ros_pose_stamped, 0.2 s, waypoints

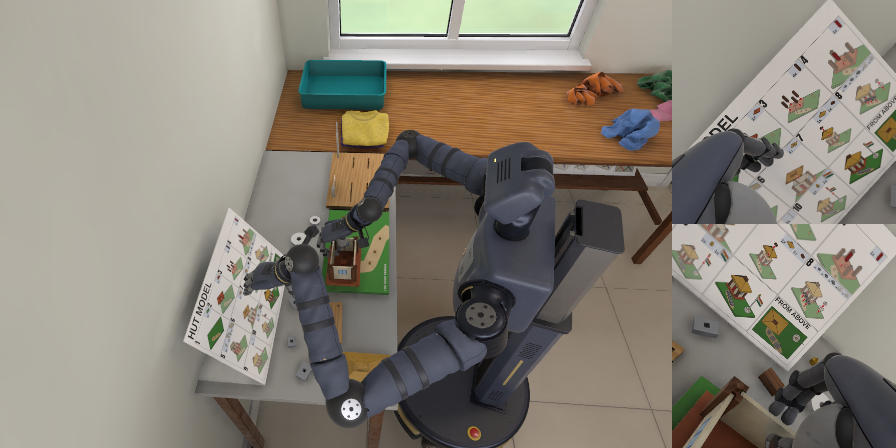R 514 -13 94, 6 1 -100, 95 31 6, 14, tips 15 32 125, 24 61 125, 7 61 126, -10 41 61, -22 40 55. L 574 242 243, 0 0 -100, -100 0 0, 96, tips 15 12 123, 21 -106 124, 4 -106 125, -13 -107 122, -28 -104 102. Base. Camera 201 717 1187, 24 -59 -77, -94 -33 -4
right_pose: {position: {x: 0.5142, y: -0.0132, z: 0.0942}, orientation: {x: 0.587, y: 0.809, z: 0.020, w: 0.021}}
right_gripper: {position: 0.0137}
right_thumb: {thumb_x: 0.0145, thumb_y: 0.0325, thumb_z: 0.1247}
right_index: {index_x: 0.0237, index_y: 0.0612, index_z: 0.1253}
right_middle: {middle_x: 0.0067, middle_y: 0.0611, middle_z: 0.1258}
right_ring: {ring_x: -0.0104, ring_y: 0.0414, ring_z: 0.0615}
right_little: {little_x: -0.0220, little_y: 0.0400, little_z: 0.0554}
left_pose: {position: {x: 0.5742, y: 0.2425, z: 0.2431}, orientation: {x: 0.707, y: -0.707, z: 0.000, w: 0.001}}
left_gripper: {position: 0.0960}
left_thumb: {thumb_x: 0.0151, thumb_y: 0.0120, thumb_z: 0.1231}
left_index: {index_x: 0.0211, index_y: -0.1057, index_z: 0.1242}
left_middle: {middle_x: 0.0040, middle_y: -0.1062, middle_z: 0.1253}
left_ring: {ring_x: -0.0125, ring_y: -0.1069, ring_z: 0.1215}
left_little: {little_x: -0.0281, little_y: -0.1044, little_z: 0.1022}
base: {forward: 0.0000, left: 0.0000, turn_left: 0.000}

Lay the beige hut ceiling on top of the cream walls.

right_pose: {position: {x: 0.5144, y: -0.0132, z: 0.1030}, orientation: {x: 0.587, y: 0.809, z: 0.020, w: 0.021}}
right_gripper: {position: 0.0142}
right_thumb: {thumb_x: 0.0146, thumb_y: 0.0321, thumb_z: 0.1247}
right_index: {index_x: 0.0237, index_y: 0.0613, index_z: 0.1253}
right_middle: {middle_x: 0.0066, middle_y: 0.0619, middle_z: 0.1258}
right_ring: {ring_x: -0.0105, ring_y: 0.0409, ring_z: 0.0623}
right_little: {little_x: -0.0216, little_y: 0.0399, little_z: 0.0571}
left_pose: {position: {x: 0.5739, y: 0.2425, z: 0.2432}, orientation: {x: 0.707, y: -0.707, z: 0.000, w: 0.000}}
